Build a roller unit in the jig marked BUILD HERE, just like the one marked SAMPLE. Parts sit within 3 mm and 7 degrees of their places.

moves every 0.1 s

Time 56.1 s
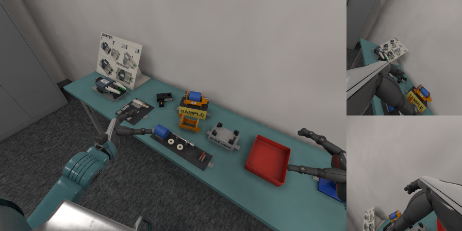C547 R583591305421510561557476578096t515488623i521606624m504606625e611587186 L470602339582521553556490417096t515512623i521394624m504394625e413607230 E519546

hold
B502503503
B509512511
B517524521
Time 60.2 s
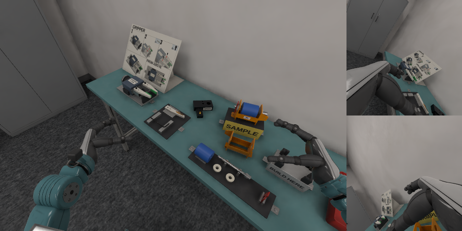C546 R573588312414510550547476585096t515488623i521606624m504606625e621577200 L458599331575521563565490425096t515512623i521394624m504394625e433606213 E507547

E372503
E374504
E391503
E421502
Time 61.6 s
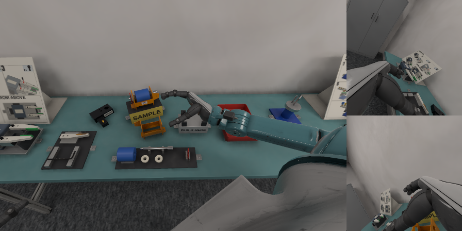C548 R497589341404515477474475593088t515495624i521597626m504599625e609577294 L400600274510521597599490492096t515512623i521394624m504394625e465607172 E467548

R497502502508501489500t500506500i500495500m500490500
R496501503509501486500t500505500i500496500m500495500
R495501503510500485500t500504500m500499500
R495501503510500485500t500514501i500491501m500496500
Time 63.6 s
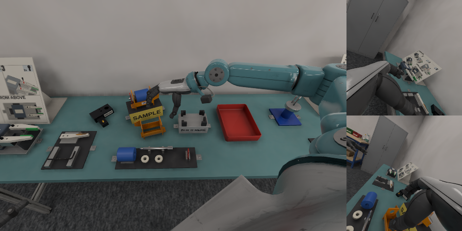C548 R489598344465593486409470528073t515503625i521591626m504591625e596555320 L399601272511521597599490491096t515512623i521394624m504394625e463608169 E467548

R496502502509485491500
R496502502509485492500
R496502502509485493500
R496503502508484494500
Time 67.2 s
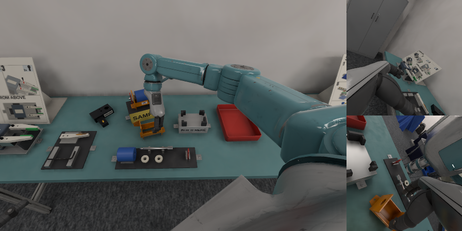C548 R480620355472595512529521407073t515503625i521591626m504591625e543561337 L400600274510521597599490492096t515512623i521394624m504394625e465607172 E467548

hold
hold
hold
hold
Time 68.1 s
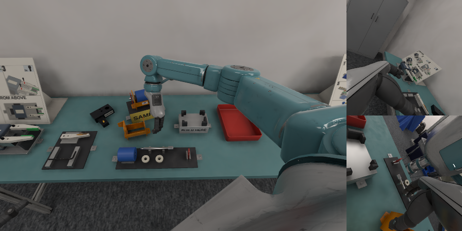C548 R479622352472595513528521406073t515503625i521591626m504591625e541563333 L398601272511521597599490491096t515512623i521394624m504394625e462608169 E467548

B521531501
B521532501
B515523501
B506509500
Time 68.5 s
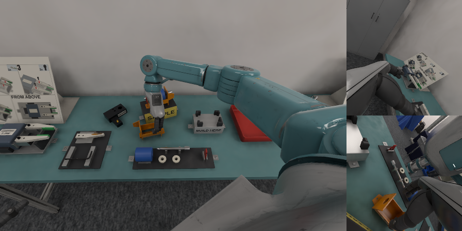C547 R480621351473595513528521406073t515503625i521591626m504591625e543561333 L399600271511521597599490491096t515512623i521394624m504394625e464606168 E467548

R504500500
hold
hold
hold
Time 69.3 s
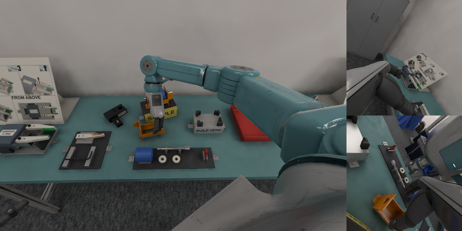C547 R481622353472595513528521406073t515503625i521591626m504591625e543562333 L400600273512521597599490490096t515512623i521394624m504394625e463607169 E467548

R495515499501502500500t500501500i500499500m500499500
R494520500501503500500t500505500i500497500m500498500
R493522501t500499500i500500499m500501500
R493523502501501500500i500501500m500501500
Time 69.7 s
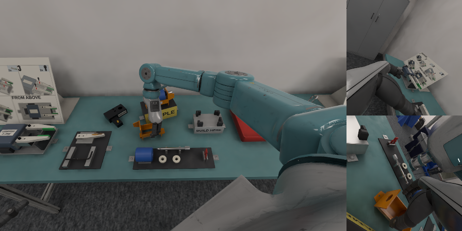C547 R478629352473595515525522406068t515506625i521589625m504590625e540565331 L400599271511521597599490491096t515512623i521394624m504394625e464606168 E467548

R494521503
R495516502
R497510501
R499506501
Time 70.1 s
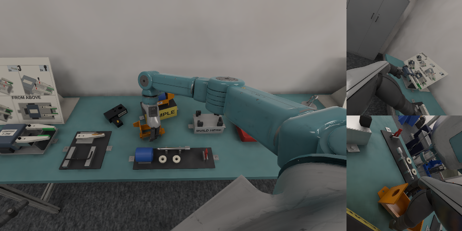C547 R476635352473595515525522406072t515504625i521591626m504591625e535567329 L400599271511521597599490491096t515512623i521394624m504394625e464606168 E467548

hold
hold
hold
Rt500503500i500496500m500495500 L499500501499501501500t500495501i500505501m500506500
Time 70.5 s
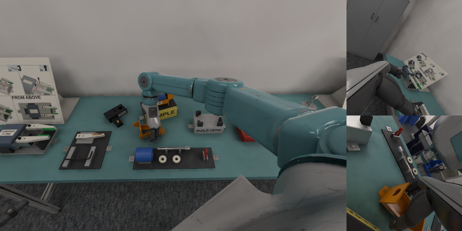C547 R477637354473595516524523406072t515504625i521591626m504591625e535569330 L400600273512521597599490490096t515512623i521394624m504394625e463607170 E467548

L498499501498503503500t500489501i500511501m500511500e482500491
R499500500t500503500i500496500m500495500 L496498502496506505500t500489501i500513501m500512500
R499500500t500503500i500496500m500495500 L495497503494509507500t500495500i500504500m500505500e460496485
Rt500503500i500496500m500495500 L494496504493510509500t500496500i500503500m500505500e456494486
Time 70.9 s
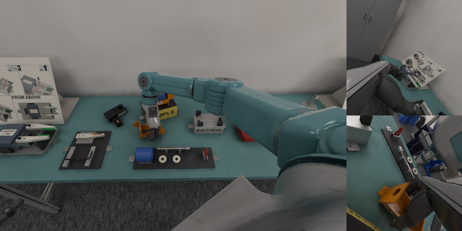C547 R476636353473595516525523406063t515507625i521586626m504585625e535567329 L399599272517528594598496483080t515501624i521407626m504406625e453606163 E467548

Rt500503500i500496500m500495500 L494497504492511510500t500493501i500504500m500502500e457493490
Rt500503500i500496500m500495500 L494497505492512511500t500498500i500501500e457492492
Rt500503500i500495500m500495500 L494496505492512511500t500494500i500503500m500502500e455488493
Rt500503500i500495500m500495500 L494496505492511510500t500486500i500508501m500506500e454484494
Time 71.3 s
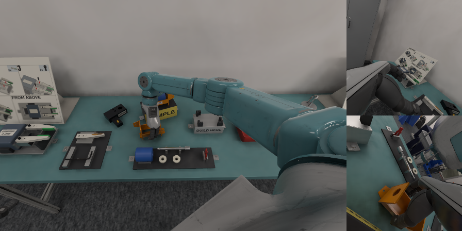C547 R476636353473595516525523406054t515510625i521580626m504578625e535568329 L397598274527542587594509466072t515496625i521409626m504408625e434602159 E467548

Rt500499500i500495500m500499500 L494496505492511510500t500502500i500499500m500501500e455481495
Ri500494500m500501500 L494496505492512510500e456479497
Rt500505499i500497499m500498499 L494496505492512510500m500497500e458476499
R500498500t501518498i500492498m500494498 L494496506492512510500
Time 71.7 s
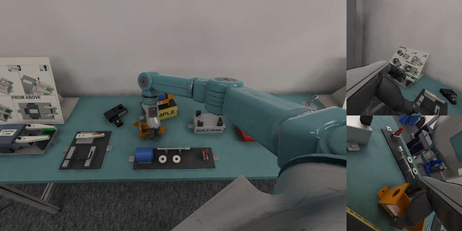C547 R476636353473595516525523406053t515509625i521576626m504577625e535567329 L395597275534556575584517449073t515497625i521409626m504409625e415593158 E467548

R500496500t502529496i500485497m500490498 L495496506492512510500
R502490499500502500500t502529495i499482497m500490498 L495496505492512510500
R503483497499505500500t502530494i499480496m500488497 L495497505492511511500
R506477493499509500500m500487497 L495496506492511511500
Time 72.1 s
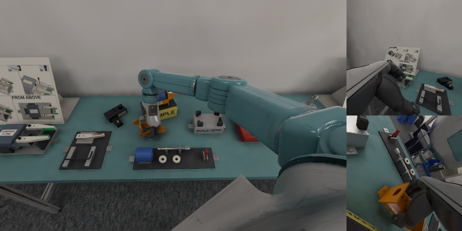C547 R477633353474595516521522405048t516513624i521576625m504576625e538567331 L393597279537570561571522433074t515498625i521408626m504409625e399582162 E467548

R508474491499512500500 L495496506492512510500
R510475490499515501500e532493506 L495496505491512510500
R511479490498518501500e532493504 L495496505492511510500
R513484492498519500500 L495497505493510509500
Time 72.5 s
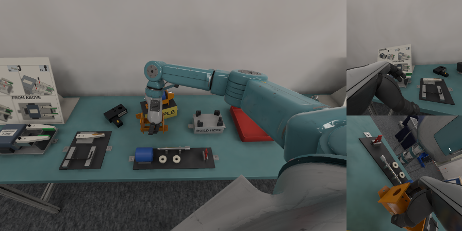C547 R481623350477595521500521402048t516512625i521576625m504576625e551565333 L390596281534582546554522419074t515498625i521408626m504409625e388570167 E467548

R513489495498519500500 L496497504494510508500
R512493498499519501500 L497498503495507506500
R512495499499518501500 L499498502497504504500
R512496499498518501500 L500499501498502502500
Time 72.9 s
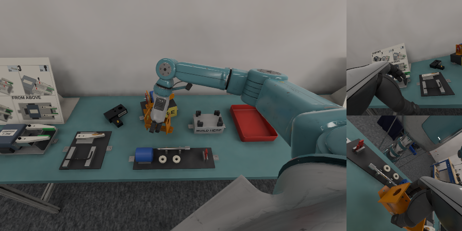C547 R487620348483595525472520406048t516512625i521576625m504576625e562564332 L389595282530588536543521412074t515498625i521408626m504409625e384567171 E467548

R512496499498519501500 L500500501499501501500
R512496500499519501500
R512496500499518501500 L500500500
R512496499499518501500
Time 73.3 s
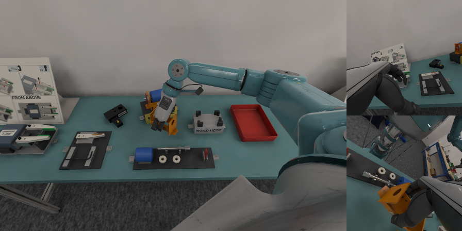C547 R492618348489596527447518417048t516512625i521576625m504576625e572564330 L389595282530589535542521412074t515498625i521408626m504409625e384567172 E467548

R512496499499518501500
R512496499499519501500
R512497499499519501500
R512496500499518501500
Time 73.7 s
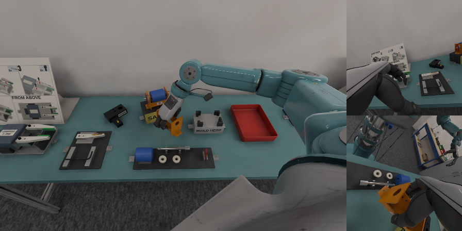C547 R498616348496596528426516435048t516512625i521576625m504576625e581562327 L389595282530589535542521412074t515498625i521408626m504409625e384567172 E467548

R512496500499518501500
R511496500499519501500t500530494
R512496499499519501500
R512496499499518501500
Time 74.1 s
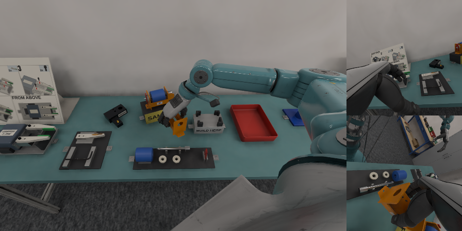C547 R503615348502596528410514458048t515512625i521576625m504576625e589559324 L389595282530589535542521412074t515498625i521408626m504409625e384567172 E467548

R512496500499518501500
R512496501499519501500
R512497501499519501500
R512498502499518501500
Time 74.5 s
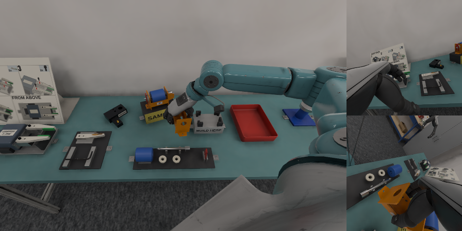C547 R508613348508597525402512484048t514512625i521576625m504576625e595556321 L389595282530589535542521412074t515498625i521408626m504409625e384567172 E467548

R512498504500518501500
R512499506500519501500
R512500506501519501500
R512500506501519501500
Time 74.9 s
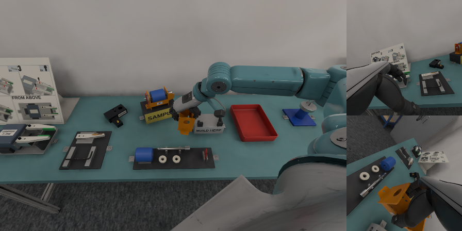C547 R513613349513597522401511508048t514512625i521576625m504576625e599554318 L389595282530589535542521412074t515498625i521408626m504409625e384567172 E467548

R512499506501519501500
R512500506500518501500
R512500507500518501500
R512500506501519501500t503530494
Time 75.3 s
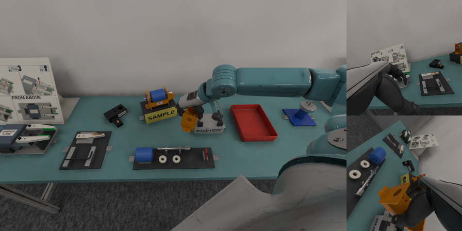C547 R519613352517597518408509538048t514512625i521576625m504576625e602552316 L389595282530589535542521412074t515498625i521408626m504409625e384567172 E467548

R512500506501519501500
R512499507501519501500
R512500506501519501500
R512500506501519501500e501497500
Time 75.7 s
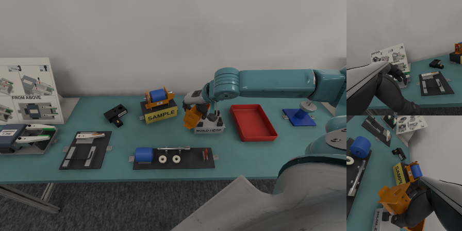C547 R524613355520597514422507563048t515512625i521576625m504576625e603552315 L389595282530589535542521412074t515498625i521408626m504409625e384567172 E467548

R512500507500519501500
R512499507500518501500
R512500506501518500500
R513500506501519500500
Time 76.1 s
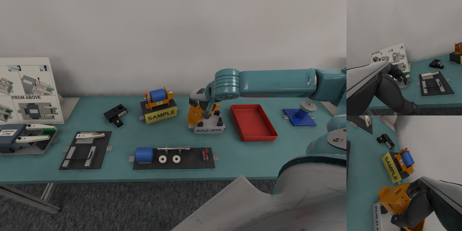C547 R529612357522597510440506579048t515512625i521576625m504576625e603551315 L389595282530589535542521412074t515498625i521408626m504409625e384567172 E467548

R512500507501519501500
R512500507501519501500
R512501507501518501500
R513503507501518500500
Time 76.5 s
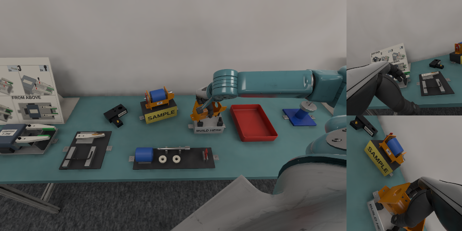C547 R534612360522597505464504593048t515512625i521576625m504576625e603552315 L389595282530589535542521412074t515498625i521408626m504409625e384567172 E467548

R513505507501518500500
R511506507501517500500
R510506506501515500500
R507504504500511500500
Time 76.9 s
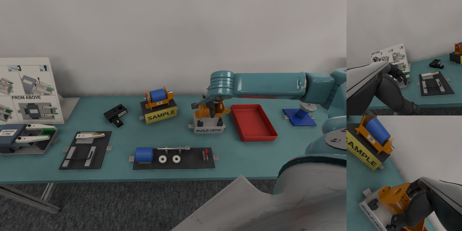C547 R540615363522597500492502600048t515512625i521576625m504576625e601555316 L389595282530589535542521412074t515498625i521408626m504409625e384567172 E467548

R505503503500508500500
hold
hold
hold
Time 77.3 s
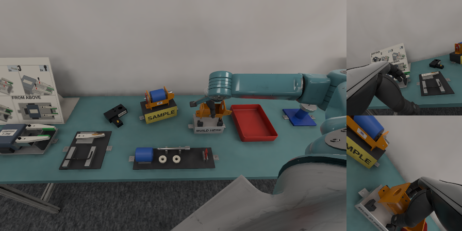C547 R541616363522597498499502600048t515512625i521576625m504576625e600556317 L389595282530589535542521412074t515498625i521408626m504409625e384567172 E467548

R500500500499500500500
R499500501497500499500
R499500502495499499500
R499500503493499499500
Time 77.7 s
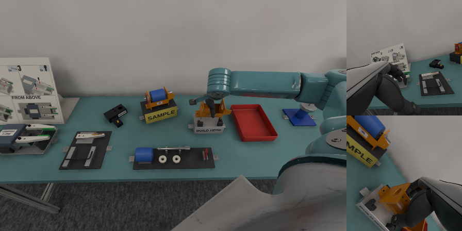C547 R541616364523597493498508600048t515512625i521576625m504576625e599556317 L389595282530589535542521412074t515498625i521408626m504409625e384567172 E467548

R500500502492499499500
R500500502492499499500
R500500502494499499500
R500500501496499499500t501530493
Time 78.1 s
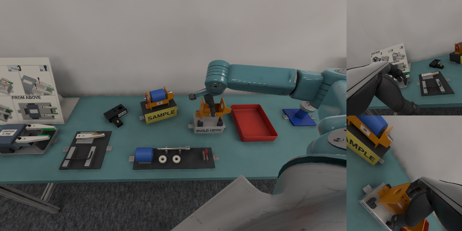C547 R541616364525595483497518598048t515512625i521576625m504576625e597557319 L389595282530589535542521412074t515498625i521408626m504409625e384567172 E467548

hold
hold
R500502500
R500504500
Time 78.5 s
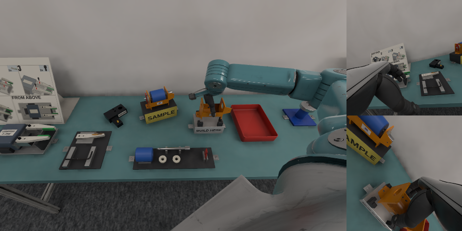C547 R541616364525595482497519598048t515512624i521576625m504576625e597557319 L389595282530589535542521412074t515498625i521408626m504409625e384567172 E467548

R500507500
R500509500
R500512500
R500514500
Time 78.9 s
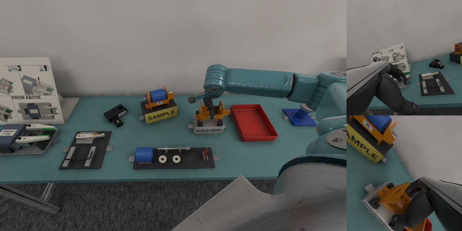C547 R541620364525595483497519598048t516512624i521576625m504576625e597558319 L389595282530589535542521412074t515498625i521408626m504409625e384567172 E467548

R500514500e498502501
R500513500
R500508500
R500504499
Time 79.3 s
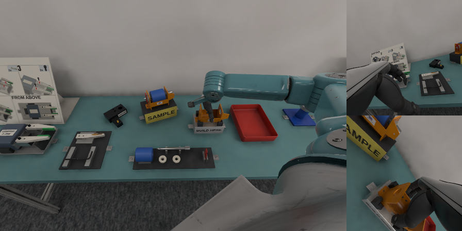C547 R541624363525595483496519598048t515512624i521576625m504576625e596558318 L389594280530589535543521412074t515498625i521408626m504409625e385566170 E467548

R500502500
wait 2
Rt500515498i500490498m501494498
Rt500501500i500500501m500499500
Rt500499500i500501500m500501500
Rt500499500i500502500m500502500
Rt500499500i500502500m500502500
R500500500t500498500i500503500m500503500
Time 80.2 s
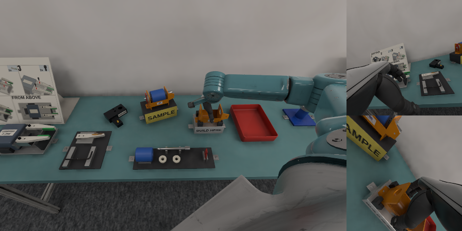C547 R541624363525595483496519598054t515509624i521578626m504578625e596558318 L389594280530589535543521412074t515498625i521408626m504409625e385566170 E467548

Rt500494500i500509500m500509500
Rt500493500i500511500m500511500
Rt500497500
hold
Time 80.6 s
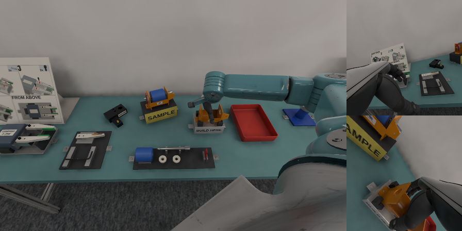C547 R541624363525595483496519598070t515503624i521589626m504588625e596558318 L389594280530589535543521412074t515498625i521408626m504409625e385566170 E467548

hold
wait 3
R499497500
R498492501
R496483503
